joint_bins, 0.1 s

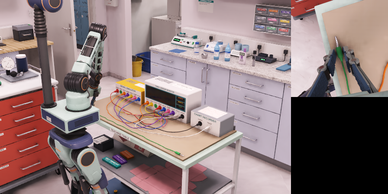R joints -24 45 18 120 39 6 -92, 341 357 39, -1 35 -94, 100 0 -1, 23. Torso joints 431. Base. Camera -983 -1633 1036, 64 68 -36, 73 -69 0

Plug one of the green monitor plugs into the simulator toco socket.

128 128 128 128 128 128 128 42 128 128 128 128
